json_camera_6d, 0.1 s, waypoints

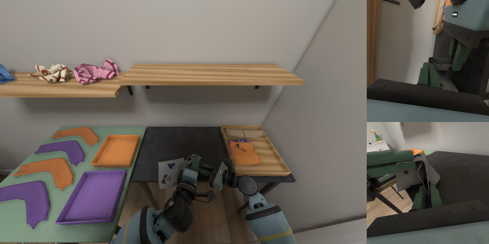R 76 217 584, -81 -12 57, 53 -55 64, 15. L 55 168 528, 33 -49 81, -8 84 54, 3. Base. Head 0 42. Camera 596, 0 -74 -67
{"right": {"position": [0.076, 0.217, 0.584], "rotation": [-0.237, -0.824, -0.515, 0.532, -0.554, 0.641], "gripper": 0.015}, "left": {"position": [0.055, 0.168, 0.528], "rotation": [0.940, 0.240, -0.244, -0.076, 0.840, 0.537], "gripper": 0.003}, "base": [0.000, 0.000, 0.000], "head": [0.001, 0.733]}

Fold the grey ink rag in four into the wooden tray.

{"right": {"position": [0.076, 0.217, 0.583], "rotation": [-0.238, -0.823, -0.515, 0.531, -0.554, 0.641], "gripper": 0.007}, "left": {"position": [0.056, 0.168, 0.528], "rotation": [0.940, 0.241, -0.242, -0.075, 0.838, 0.540], "gripper": 0.004}, "base": [0.000, 0.000, 0.000], "head": [-0.001, 0.727]}
